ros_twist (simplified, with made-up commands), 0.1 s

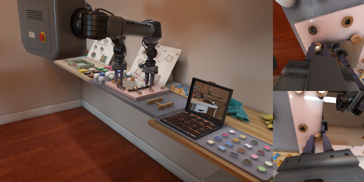R 602 -122 59, 0 0 -100, -6 100 0, 27. L 516 75 58, 0 0 -100, 83 -56 0, 27. Base. Camera -633 -1028 543, 73 60 -33, 65 -76 5

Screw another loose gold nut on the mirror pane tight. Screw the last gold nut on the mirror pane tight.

right_twist: {linear: {x: 0.000, y: 0.000, z: 0.000}, angular: {x: 0.00, y: 0.00, z: -0.29}}
right_gripper: {position: 0.042}
left_twist: {linear: {x: 0.000, y: 0.000, z: 0.000}, angular: {x: 0.01, y: 0.00, z: -0.29}}
left_gripper: {position: 0.042}
cmd_vel: {linear: {x: 0.000, y: 0.000}, angular: {z: 0.00}}
